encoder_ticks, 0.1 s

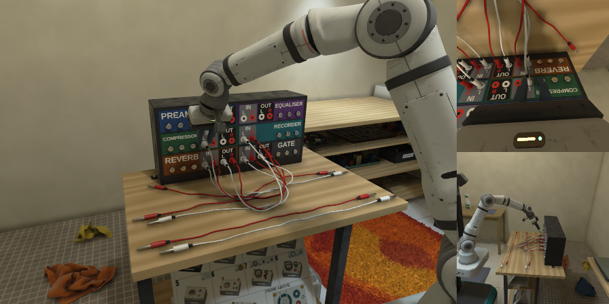R joints -35 21 90 -25 41 44, 652 320 154, 54 6 -84, -10 99 0, 22. Torso joints 300. Base. Camera -156 487 422, 90 -27 -35, -29 -96 -1
1653,2290,3069,1768,2512,2544,22,300,0,0,2048

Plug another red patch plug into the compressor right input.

1594,2274,3089,1759,2498,2540,29,300,0,0,2048
